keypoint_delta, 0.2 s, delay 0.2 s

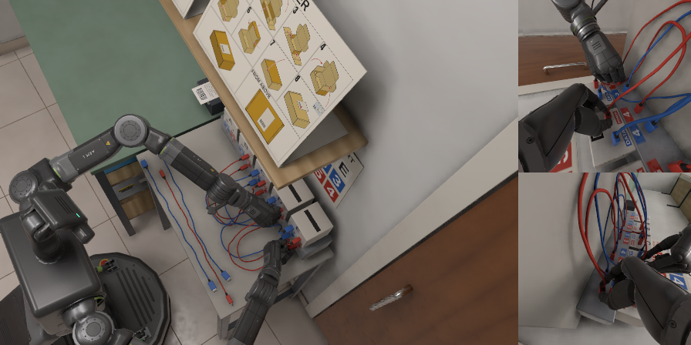R 223 1499 413, 77 50 39, -45 0 89, 1, tips 10 35 124, 17 58 126, 7 44 66, -10 42 58, -21 41 52. L 171 1418 511, 68 63 38, -49 0 87, 3, tips 14 -35 125, 15 -60 126, 7 -46 62, -10 -43 56, -22 -42 51. Base. Camera 1544, 8 91 41, 100 -8 0

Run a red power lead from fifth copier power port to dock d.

R486493491503507485489507512t505491500i498510499m499499508r500498508l500498508 L477503486501493510509493496t501507500i500494500m500500502r500501501l500501501 B500500500
